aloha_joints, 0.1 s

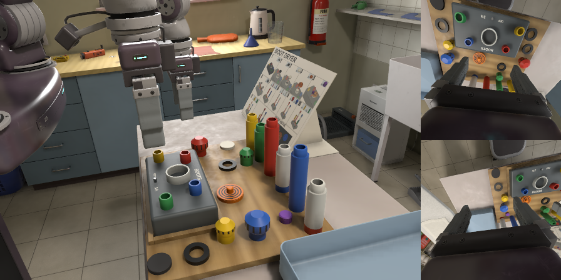R joints 12 3 15 126 0 37 -12, 334 -245 346, 0 0 -100, 0 100 0, 94. L joints -26 28 17 100 0 34 26, 414 15 265, 0 0 -100, 0 100 0, 94. Torso joints 883. Base. Camera 333 -693 538, 17 87 -46, 97 -23 -7
[-0.457, 0.492, 0.302, 1.750, 0.000, 0.598, 0.458, 1.00, 0.201, 0.047, 0.262, 2.191, 0.000, 0.643, -0.202, 1.00, 0.883, 0.000, 0.000, 0.000]

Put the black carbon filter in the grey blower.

[-0.457, 0.485, 0.294, 1.754, -0.001, 0.610, 0.457, 1.00, 0.201, 0.038, 0.255, 2.189, 0.000, 0.660, -0.202, 1.00, 0.858, 0.000, 0.000, 0.000]
